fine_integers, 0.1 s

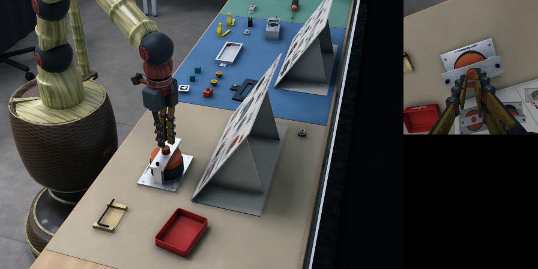R 630 -190 124, -1 1 -100, 6 100 1, 14. Base. Camera 1272 -1043 933, -42 68 -60, 86 51 -2
63027,-18986,12423,-903,-31305,-123,1398,0,0,0

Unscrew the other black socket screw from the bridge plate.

62760,-17932,12514,-8361,-30177,-89,1400,1,0,0
